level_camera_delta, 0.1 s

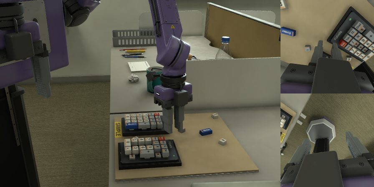R -205 196 420, 0 100 0, -57 0 -82, 94. L 92 405 686, 4 100 -8, -88 0 -47, 24. Base. Camera 466, 0 40 91, 100 1 0

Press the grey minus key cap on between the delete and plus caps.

R500500500500500500500 L532513544497479498500 B500500500
